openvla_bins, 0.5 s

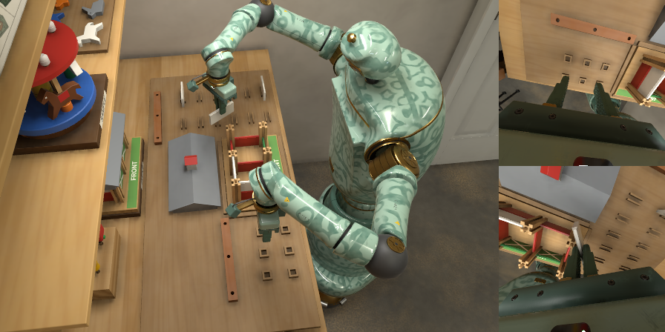R -90 -181 1377, 0 60 80, -65 -60 46, 7. L 40 161 1116, 0 61 80, -11 -79 60, 46. Base. Camera 1193, 0 -60 -80

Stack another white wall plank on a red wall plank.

172 171 91 128 171 184 0 128 128 128 128 128 128 108 128 128 128
